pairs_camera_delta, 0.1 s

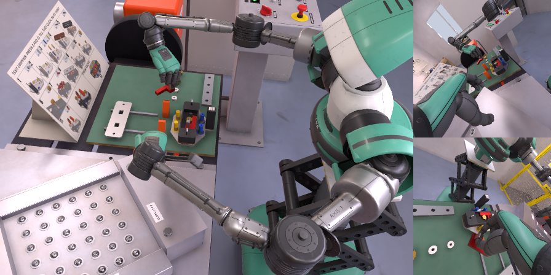R -121 -182 1298, -8 68 73, 70 56 -44, 1, tips 15 35 124, 16 57 125, 7 45 63, -10 43 56, -22 41 51. L -123 58 994, -8 51 85, 1 86 -51, 67, tips 15 -6 125, 24 -88 126, 6 -88 125, -10 -40 66, -21 -39 59. Base. Camera 951, 7 -68 -73

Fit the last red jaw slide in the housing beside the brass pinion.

R: position x=+22 y=+16 z=-11 rotation rx=+1.4 ry=-9.6 rz=-10.8 grip=-1 thumb thumb_x=+1 thumb_y=+13 thumb_z=-4 index index_x=+2 index_y=-13 index_z=-5 middle middle_x=+0 middle_y=+0 middle_z=+0 ring ring_x=+0 ring_y=+0 ring_z=+0 little little_x=+0 little_y=+0 little_z=+0 | L: position x=+0 y=+0 z=+0 grip=+1 thumb thumb_x=+0 thumb_y=+0 thumb_z=+0 index index_x=+0 index_y=+0 index_z=+0 middle middle_x=+0 middle_y=+0 middle_z=+0 ring ring_x=+0 ring_y=+0 ring_z=+0 little little_x=+0 little_y=+0 little_z=-1 | base forward=+0 left=+0 turn_left=+0.0
